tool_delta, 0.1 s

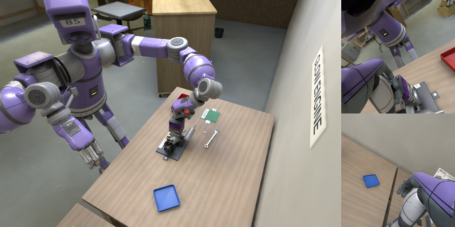R -260 535 396, 0 100 0, 78 0 -62, 69, tips 15 5 125, 21 89 125, 4 89 126, -12 89 122. L 47 637 662, 0 100 0, 95 0 -32, 0, tips 18 -35 106, 18 -57 108, 6 -44 63, -10 -43 56. Base. Camera 796, 0 68 74, 100 1 0

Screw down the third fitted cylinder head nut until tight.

R500500500500500500501t500500500i500500500m500500500r500499500 L500502498500500460504t500502500i500498500m500501500r500501501 B500500500
